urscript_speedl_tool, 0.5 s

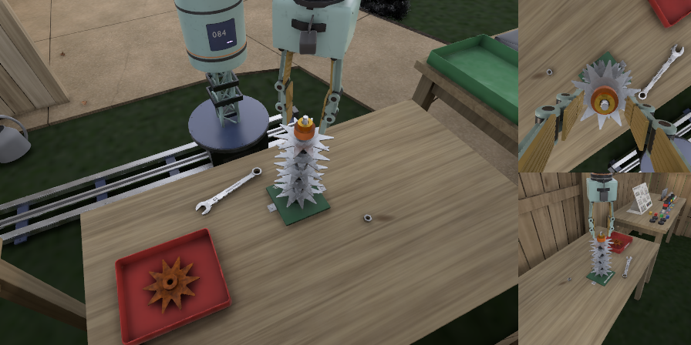R 80 426 483, 0 100 0, -92 0 39, 68. Camera 741, -3 79 62, 100 4 0

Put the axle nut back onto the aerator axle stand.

speedl(in_tool([-0.002, -0.075, -0.079, -0.01, 0.00, -0.08]), a=5)
rq_move(194)
